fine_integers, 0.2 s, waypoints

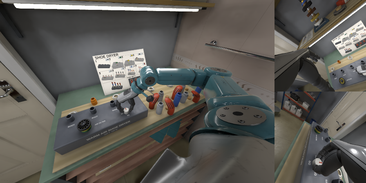R 415 -220 104, -1 3 -100, 65 76 2, 22, tips 15 26 124, 21 63 125, 4 64 125. L 402 -79 548, 0 0 -100, -100 0 0, 96, tips 15 12 123, 21 -106 124, 4 -106 125. Base. Camera 142 -57 493, 57 -51 -64, -67 -74 0
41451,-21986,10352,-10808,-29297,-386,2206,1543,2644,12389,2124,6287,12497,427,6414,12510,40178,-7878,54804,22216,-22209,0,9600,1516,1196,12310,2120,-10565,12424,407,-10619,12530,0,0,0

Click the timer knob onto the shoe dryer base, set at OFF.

41449,-21987,9752,-10752,-29309,-365,636,1827,5491,11403,2004,4442,11806,427,5414,12210,40183,-7911,54774,22215,-22208,-2,9600,1516,1196,12310,2120,-10565,12424,407,-10619,12530,0,1,0
